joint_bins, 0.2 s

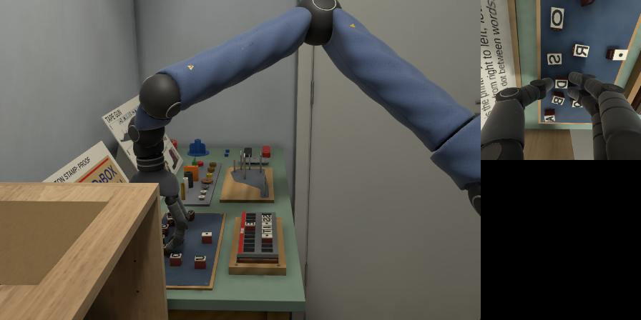R joints -31 137 16 95 -63 39 -36, 731 -574 39, -5 2 -100, -93 36 5, 26, tips 0 -25 177, 15 23 178, -15 23 178. Torso joints 382. Base. Camera 875 383 523, -32 -90 -29, -94 34 -1

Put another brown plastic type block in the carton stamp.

128 128 128 128 128 128 128 40 128 129 128 128 126 128 128 126 128 128 128 128 128
